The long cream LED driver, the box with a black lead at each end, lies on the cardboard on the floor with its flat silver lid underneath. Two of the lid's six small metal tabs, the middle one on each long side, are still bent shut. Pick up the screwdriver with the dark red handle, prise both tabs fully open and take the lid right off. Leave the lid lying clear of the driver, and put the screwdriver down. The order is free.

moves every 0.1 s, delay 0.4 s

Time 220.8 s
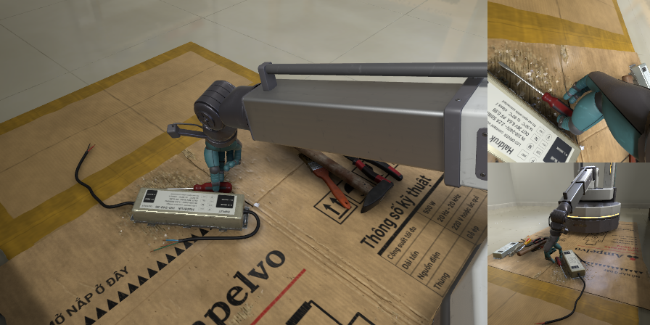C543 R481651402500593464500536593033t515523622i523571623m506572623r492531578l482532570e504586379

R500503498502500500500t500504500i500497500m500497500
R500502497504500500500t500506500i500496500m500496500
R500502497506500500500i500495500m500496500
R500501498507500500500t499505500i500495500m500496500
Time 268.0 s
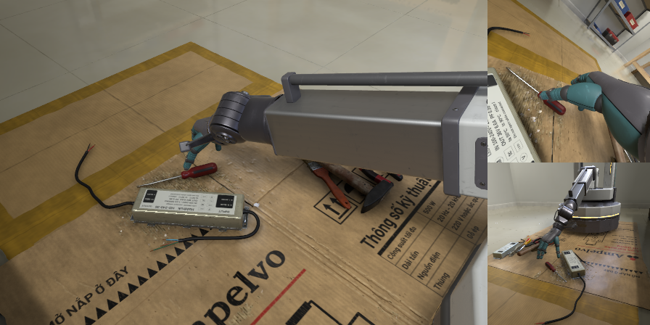C543 R477640410496600507462492592084t541511625i524608617m506612622r490542597l472544592e511583368

R496510510496503498500t498508499i500492502m500492500
R495512513495504497500t499510500i500490503m500490500r500499499
R496512511495503498500t500511500i500490502m500489500l501500500
R498507506497502499500t500511500m500489500
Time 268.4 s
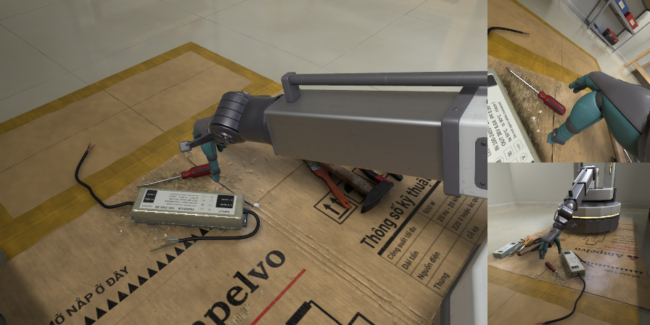C543 R477640410496600507462492592093t516491623i524603619m506604623r491532580l481533573e511584369

Rt500510500i500493501m500489500
R500500501t500509500i500492501m500489500
Rt500507500i500490501m500488500
R500500500t500506500i500489500m500495500
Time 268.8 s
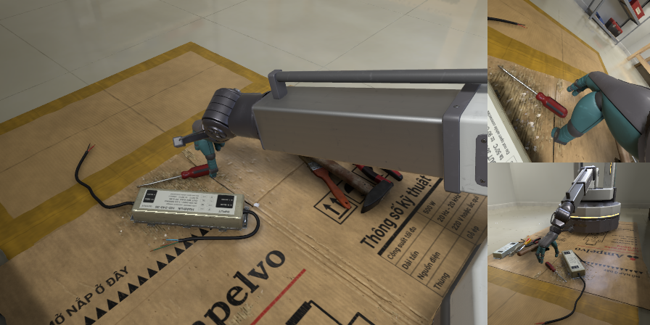C543 R475645415500600500466500594074t515503622i524592622m506592623r491531578l481532571e506586375

Rt500505500i500491500m501495500
Rt500506500m501497500
Rt500505500i500500499m500497500
Rt500500499i500499500
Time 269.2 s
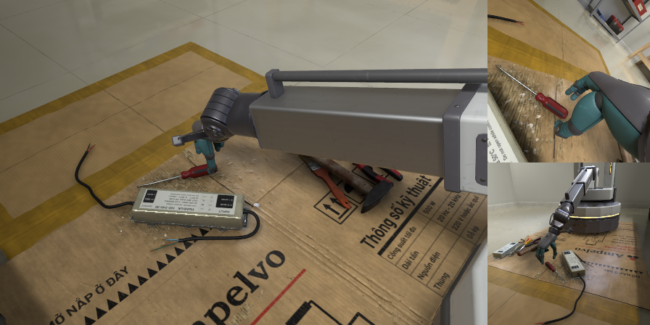C543 R475645415500600500467500594052t515513622i524582623m506578623r491531578l481532571e506586376

Rt500501500
Rt500501500i500499500m500499500
Rt500509499i500496500m500495499r500499498l501500499
Rt500501500i500500499m501500500r500500499l501500500
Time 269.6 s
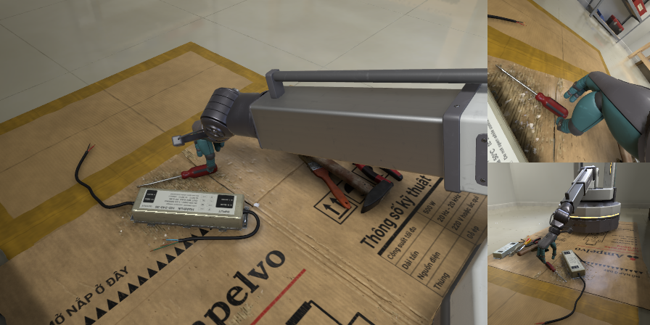C543 R475645415500600500467500594040t515520622i524575623m506574623r491531578l481532571e506586375

Ri500501500m500501500
Ri500502500
hold
hold
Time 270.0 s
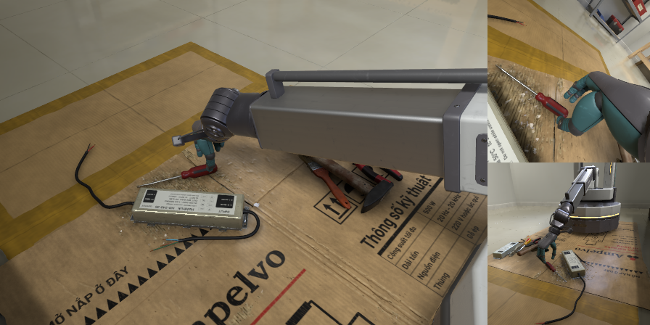C543 R475645415500600500467500594034t515524622i524573623m506572623r491531578l482532570e506586375

R500508501
R499515502
R499518502
R500515501
R501513500
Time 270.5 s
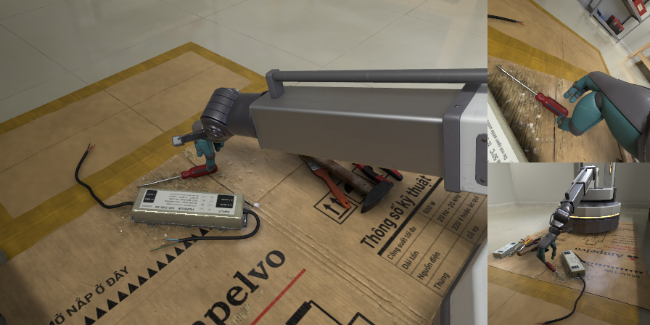C543 R475645415500600500467500594038t515521622i524574623m506574623r491531578l482532570e506587376

R500509500
R500505500
hold
hold
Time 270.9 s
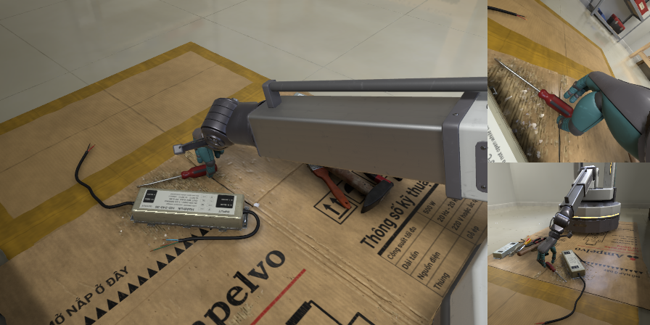C543 R475652416500600500467500594039t515521622i524574623m506574623r491531578l482532570e506593376

hold
hold
R499501500
hold
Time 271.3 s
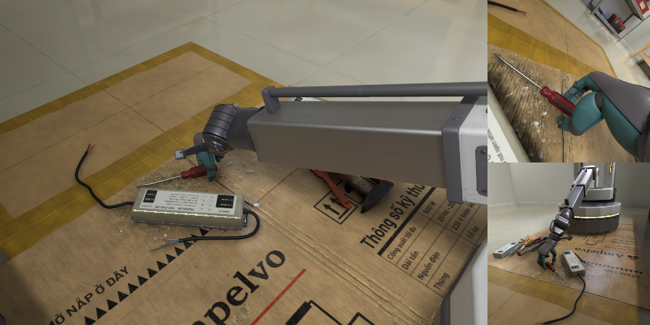C543 R475653416500600500467500594038t515521622i524574623m506574623r491531578l482532570e506594376

R500502500
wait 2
Rt500504500i500497500m500497500
Rt500506500i500495500m500495500
Ri500495500
Rt500505500i500495500m500495500
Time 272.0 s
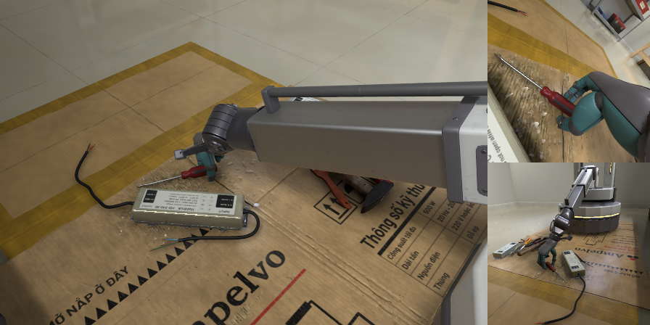C543 R475653416500600500467500594038t515521622i524574623m506574623r491531578l482532570e506594376

Rt500504500i500495500m500495500
Rt500505500i500495500m500495500
Rt500505500i500495500m500495500
Rt500506499i500495499m500495500
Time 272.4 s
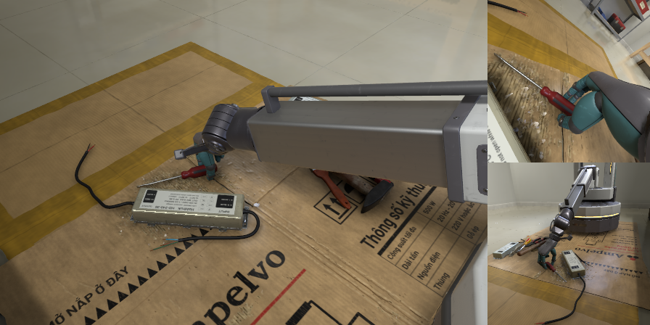C543 R475653416500600500467500594029t515526622i524570623m506569623r491531578l482532570e506594376

Rt500504499i500499500m500495500
Rt500505498i500498499m500499499
Rt501514496i499494499m500496498r500499497l501500498
Rt502521493i498490498m500492496r500499496l502499496
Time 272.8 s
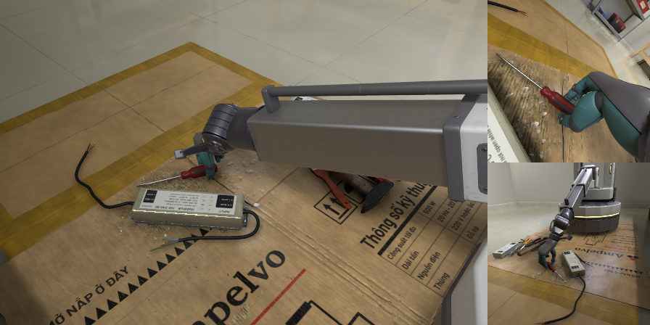C543 R475653415500600500467500594021t515528623i524564623m506563623r491531578l482532570e506594376

Rt502523491i498489497m499490495r500499496
Rt502522492i498488497m499489495r500499496l502500496
Rr500499496l502499496
Rr500499496l501499496
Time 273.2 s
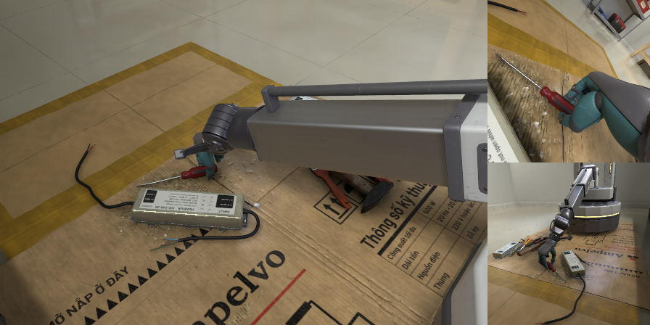C543 R475653415500600500467500594019t515529622i524563623m506562623r491531577l482532569e506595376

Rr500499496l501499496
Rr500499496l501500496
Rr500499496
Rr500499496l500500498
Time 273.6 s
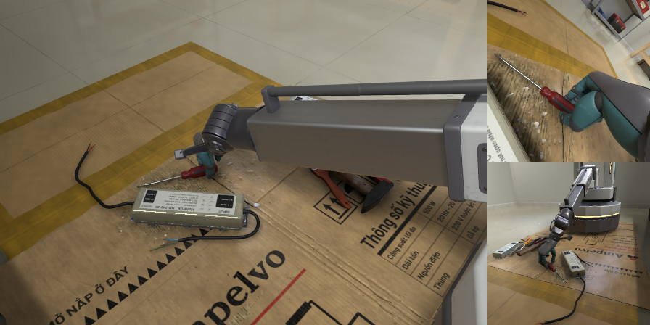C543 R475654416500600500467500594017t515530622i523563623m506562622r491530572l483530563e506595376

Rr500500496l500500498
hold
Rr500500497l500501499
R500497500
R500488500r500500497
R500478500
R500469500500500500500
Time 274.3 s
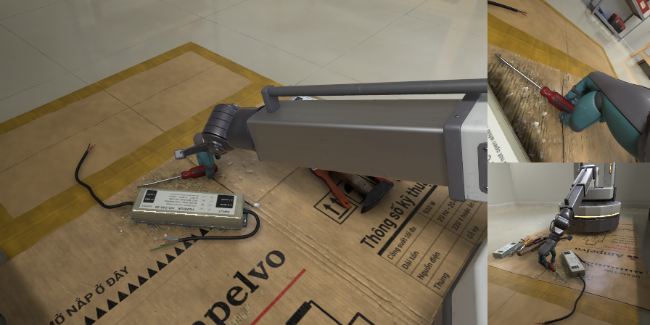C543 R475654416500600500467500594017t515530622i523563623m506562622r492529566l483530557e506595376

R500473500
R499478500
R500486500
R500493500
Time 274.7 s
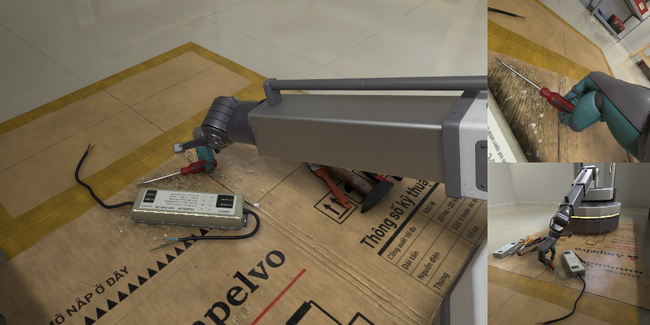C543 R475646415500600500467500594018t515530622i523563623m506562622r492528564l483531556e506587376

hold
hold
R500499499501497501500
R501499496501492502500
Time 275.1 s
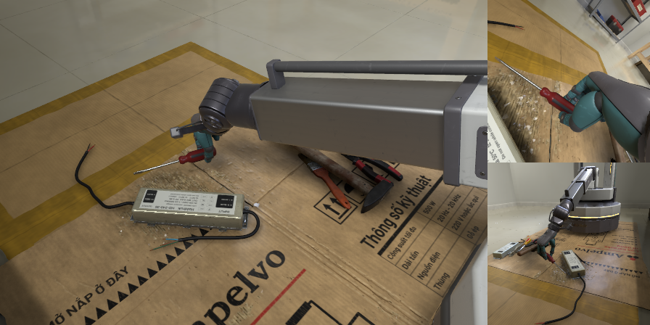C543 R475640415500600500467500594018t515530622i523563623m506562622r492528564l483531556e506582376

R502499492501487504500
R502499489502483506500
R502498487503478507500
R502498485503475508500
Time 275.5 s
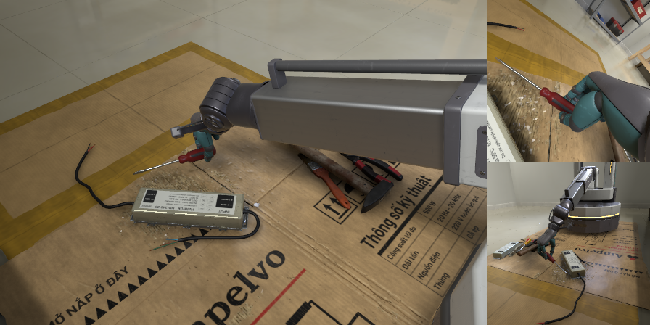C543 R475640415499600501462499592018t515530622i523563623m506562622r492528564l483531556e508582375

R502498485503475508500
R501498485503475508500
R500498485503475509500
R500499485503475510500
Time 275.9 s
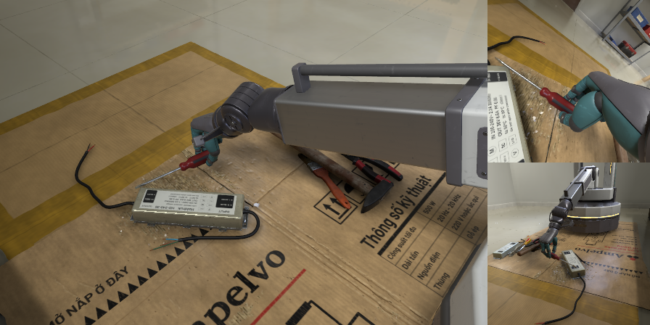C543 R475639409490599503437491577017t515530622i523563623m506562622r492528564l483531556e518583374

R500499486504477513500
R500500488505479516500
R500502490506482519500
R500503493506484521500
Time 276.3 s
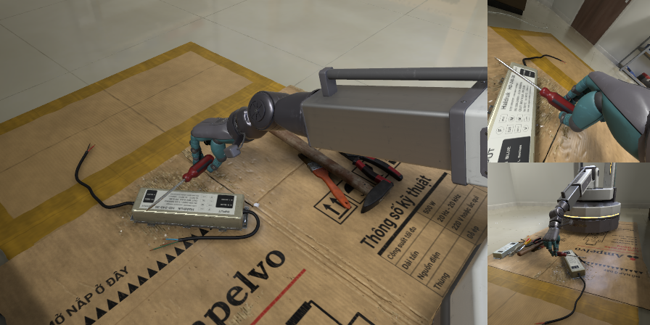C543 R475638403477597502416479550017t515530622i523563623m506562622r492528564l483531556e528586375

R500504496505487524500
R500505498505489525500
R500506498505490525500
R500505498505491524500
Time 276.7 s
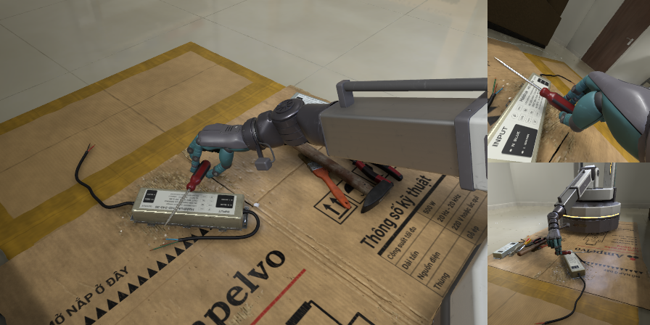C543 R474638399453588501414454524017t515530622i523563623m506562622r492528564l483531556e537596378

R500504499504492520500
R500505499503494516500
R500507499502496510500
R500509499501498505500
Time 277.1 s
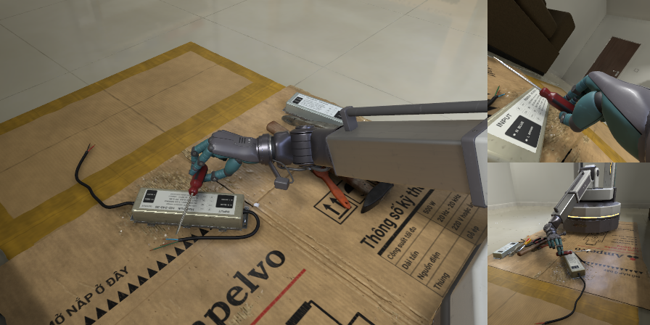C543 R473639398426567499433426508017t515530622i523563623m506562622r492528564l483531556e542613383

R500510500500499502500
R499509500
R499505500
R500502499
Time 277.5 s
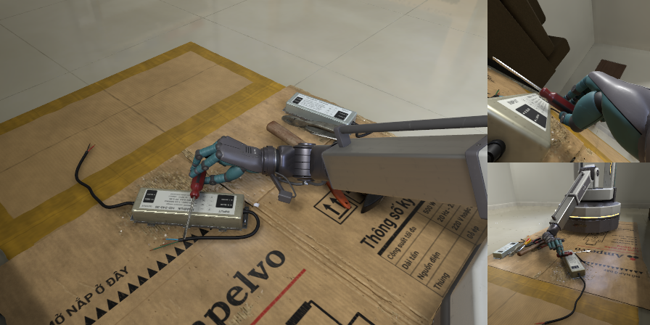C543 R473641397416554497445416501017t514530622i523563623m506562622r492528564l483531556e542623386

hold
hold
R500501500
R500502500
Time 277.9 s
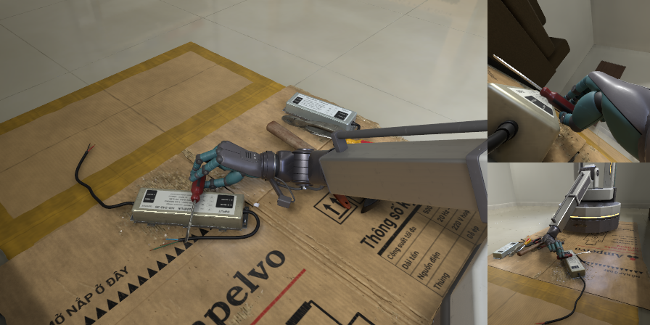C543 R473644397416554497446416501017t515530622i523563623m506562622r492528564l483531556e542625387

hold
hold
hold
Rt501511497i500494499m500494498r500500499
Rt499500500i500499500m500501500r500500501
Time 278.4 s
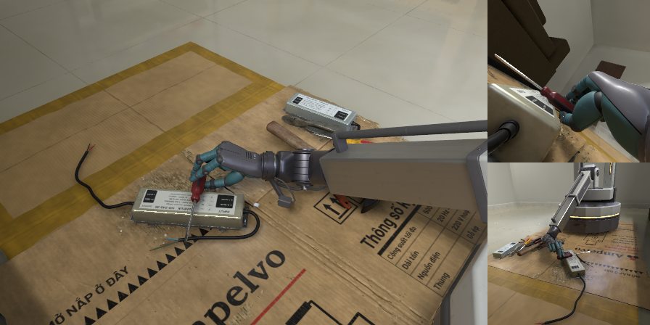C543 R473644397416554496446416501017t515531622i523563623m506562622r492528564l483531556e542626387

Rt500499500i500501500r499500500
Rr500500499
Rt500499500i500501500m500500499r500500499
Rt500499500m500501500
Rt500495500i500506500m500505500r500500501
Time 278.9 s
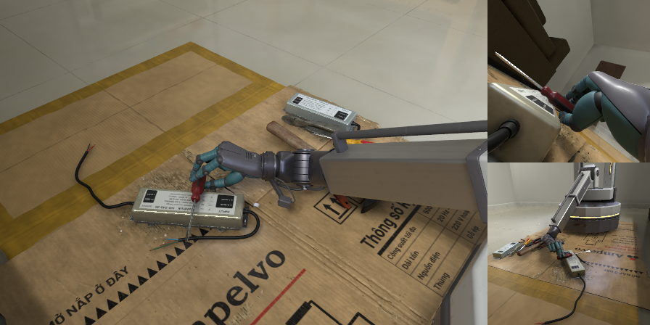C543 R473644397416554496446416501020t515530622i524564623m506564623r492528565l483531557e542626387

Rt500493500i500512500m500509500r500500504l499501504
Rt500490500i500512499m500511500r499502509l500500506
Ri500507499l500500510
Ri500502499r499502508l500501507
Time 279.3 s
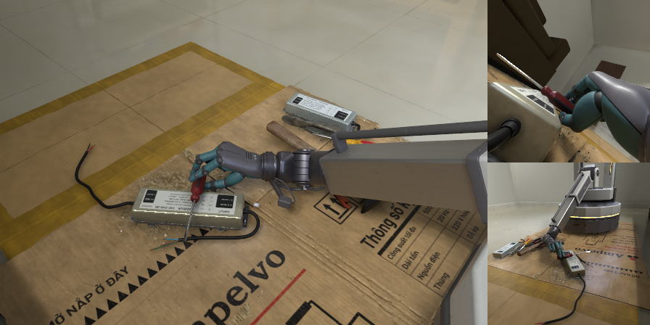C543 R473644397416554496446416501022t515528622i524566623m506565623r492528565l483531557e542626387

Rr500501503
Ri500499500r500501503l500501502
Rl500501502
Rl500500504
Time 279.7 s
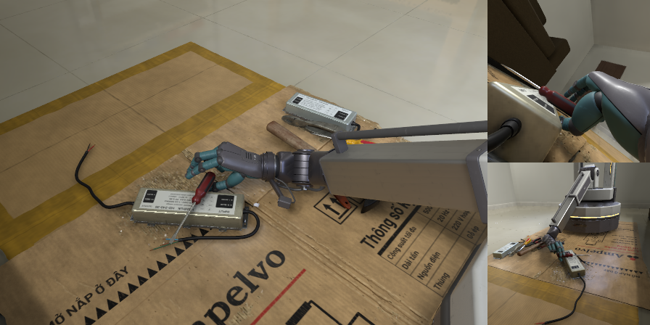C543 R473644397416554496446416501043t515519622i524578623m506576623r491530573l482531564e542626387

Rr500500501
hold
hold
hold
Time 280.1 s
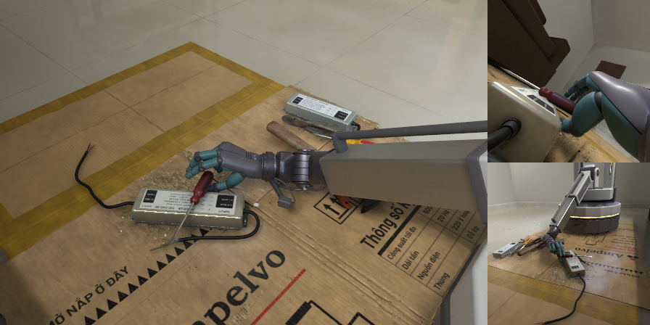C543 R473644397416554496446416501044t515518622i523577623m506577623r491531577l482532568e542626387

hold
R500500500500500499500
R502499500500501496500
R503498499499503491500
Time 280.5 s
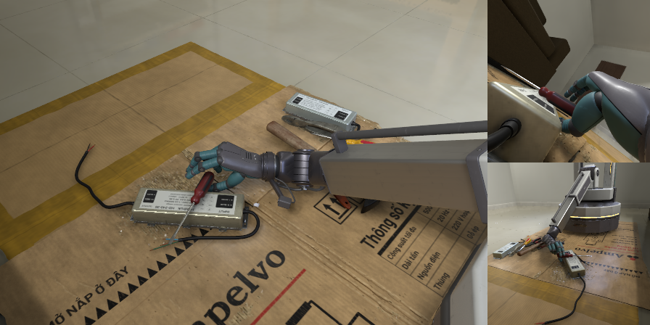C543 R473644397416554496446416501044t515518622i523577623m506577623r491531579l482532570e542626387

R505497498499505486500
R506496498499507482500
R506495498499507480500
R505495497498507480500
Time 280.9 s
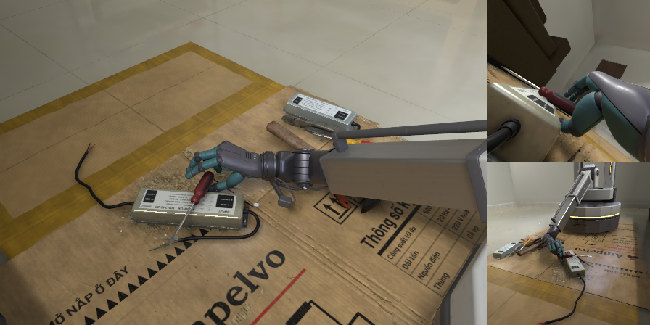C543 R473644397418557497443418502044t515518622i523577623m506577623r491531579l482532570e543623385

R502497497498508480500
R499498498499508480500
R497499499499507479500
R495498498499507479500
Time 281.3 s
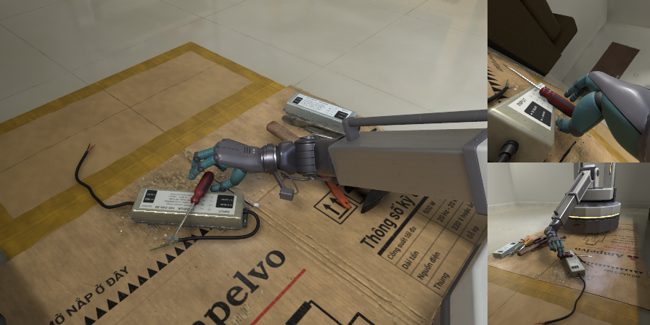C543 R476643397435576502424435509044t515518622i523577623m506577623r491531579l482532570e543608380

R495499498499508480500
R495499498499507480500
R496499498499507480500
R497500498499507481500
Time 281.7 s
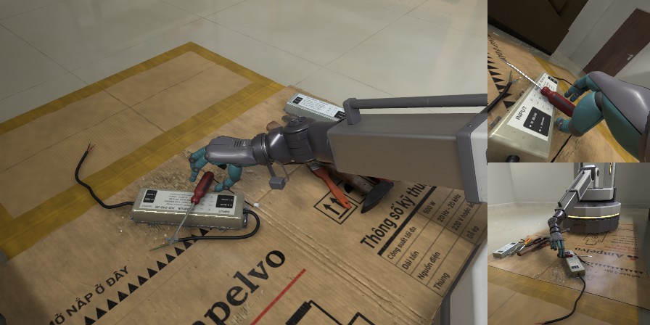C543 R476643396461592505410460519044t515518622i523577623m506577623r491531579l482532570e536595375

R497500498499506485500
R498500499499504489500
hold
R501500501500501498500
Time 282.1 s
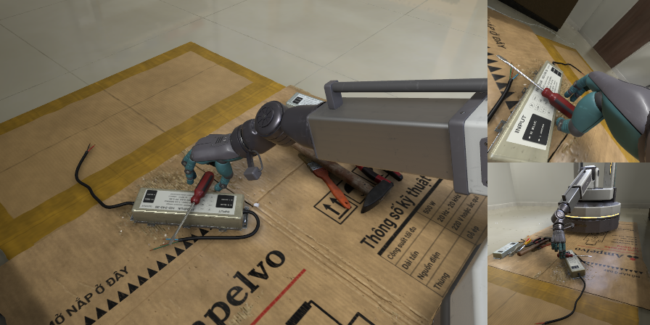C543 R475643395488599506405487529044t515518622i523577623m506577623r491531579l482532570e524586371

hold
hold
R501500499t501502500i500499500m500499500
Rt501505500i500495500m500495500
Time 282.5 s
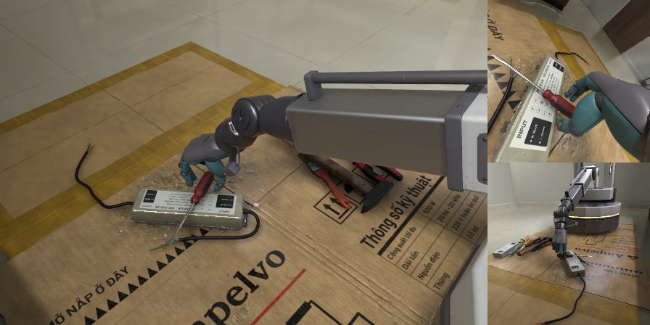C543 R475643394502600506406500534044t514518622i523577623m506577623r491531579l482532570e520584371

Rt500505500
Rt500505500m500495500
Rt500504500i500497500m500495500
Rt500504500i500497500m500495500
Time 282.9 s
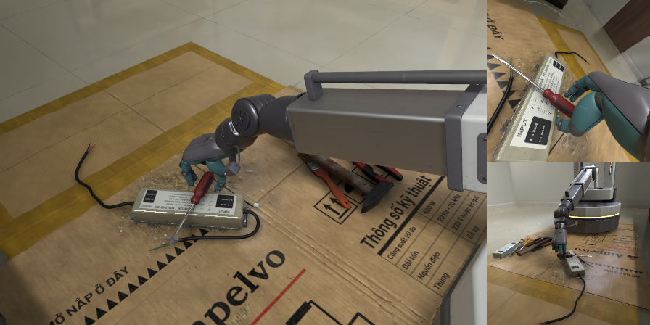C543 R476643394502600506406500534041t515519622i523575623m506575623r491531579l482532570e520584370

Rt500505500i500497500m500495500
Rt500505500i500497500m500495500
Rt500505500i500497500m500495500
Rt500505500i500497500m500495500
